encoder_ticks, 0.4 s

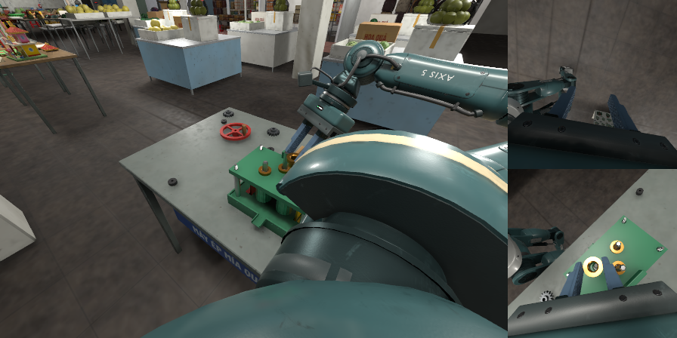R joints 78 135 -71 128 -47 78 117, 208 -413 1043, 30 46 -84, 82 -57 -1, 34. L joints 90 88 -60 124 107 -115 -49, 299 381 1077, 0 1 -100, 100 2 0, 60. Torso joints 373. Base. Head -54 41. Camera 79 -68 1308, 44 -61 -66, -81 -58 0
2940,3586,1240,3505,1509,2934,3380,34,3067,3046,1364,3459,3266,743,1490,60,373,0,0,2048,1429,2517

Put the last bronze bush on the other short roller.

2944,3590,1215,3517,1503,2901,3384,31,3067,3047,1364,3459,3266,744,1490,60,373,0,0,2048,1430,2517
